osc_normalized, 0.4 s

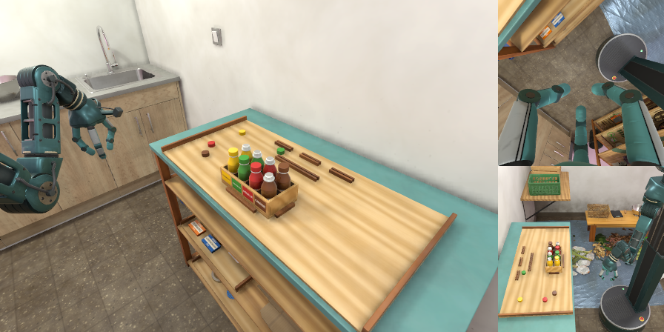R 422 194 178, 0 1 -100, -99 -12 0, 40, tips 0 -28 153, 25 14 152, -24 14 153. Base. Camera 132 -586 577, 66 49 -57, 58 -82 -4

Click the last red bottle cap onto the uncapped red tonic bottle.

[0.002, -0.001, -0.001, 0.000, 0.000, 0.000, 0.45, 0.000, 0.000, 0.000, 0.000, 0.000, 0.000, 0.000, 0.000, 0.000, 0.750, 0.000, 0.000]
